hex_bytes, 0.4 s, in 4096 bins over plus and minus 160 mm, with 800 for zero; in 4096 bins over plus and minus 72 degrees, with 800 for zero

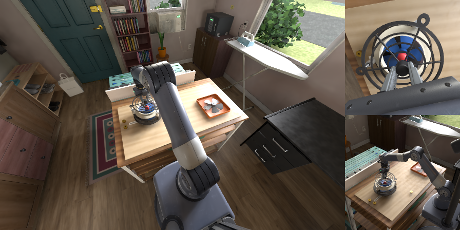R -199 597 602, 0 100 -1, 86 0 52, 28. Base. Head -22 52. Camera 796, 0 79 62, 100 0 0

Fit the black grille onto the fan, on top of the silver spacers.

7FA7FD913800800800CB5800800800800800
